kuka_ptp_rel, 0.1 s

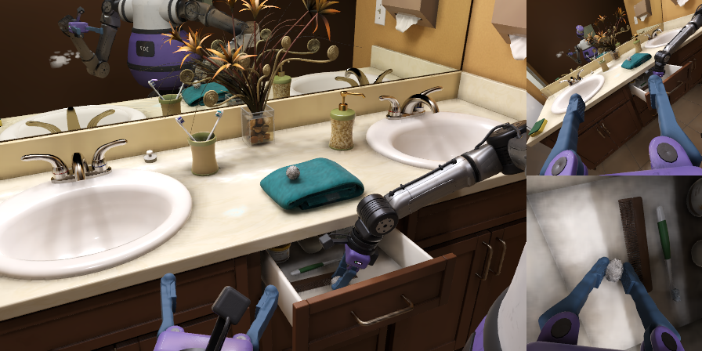R joints 15 75 -47 111 50 -51 -155, 412 -416 667, 35 3 -94, 26 -96 7, 18. L joints 21 10 1 128 79 -79 145, 437 97 1039, 33 -94 -8, -94 -32 -13, 100. Torso joints 150. Camera 228 447 1391, 35 -82 -45, -92 -38 -3

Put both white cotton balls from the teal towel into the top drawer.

R: PTP_REL {A1 0.02, A2 -0.59, A3 -0.16, A4 -0.60, A5 -0.32, A6 0.10, A7 -0.17}
R: GRIP(16.9)
